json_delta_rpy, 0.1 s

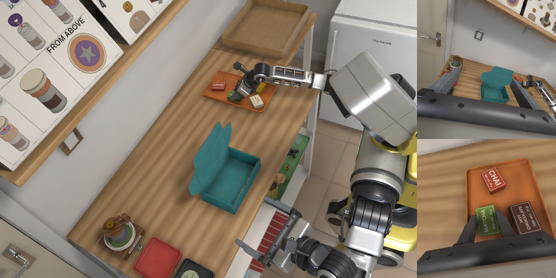R 652 -318 28, 63 -1 -77, -1 -100 0, 41. L 294 363 394, 93 -30 -22, -27 -95 16, 110. Base. Camera 134 677 1203, 36 -49 -79, -90 -40 -16

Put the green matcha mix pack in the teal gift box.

{"right": {"position": {"x": -0.8, "y": 0.4, "z": 5.4}, "grip": 0.32}}
